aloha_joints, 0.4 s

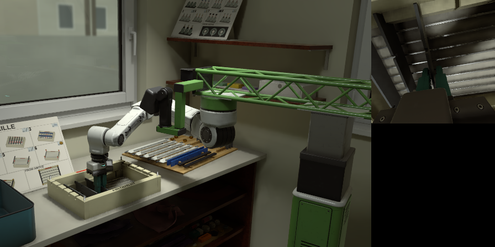R joints 19 100 -102 122 92 -75 114, 723 246 30, 0 0 -100, -20 -98 0, 14. Torso joints 263. Base. Camera -322 1280 678, 51 -82 -25, -84 -54 3
[0.335, 1.740, -1.778, 2.137, 1.603, -1.306, 1.982, 0.15, 0.263, 0.000, 0.000, 0.000]

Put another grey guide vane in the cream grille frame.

[0.341, 1.759, -1.743, 2.139, 1.638, -1.325, 1.976, 0.15, 0.263, 0.000, 0.000, 0.000]
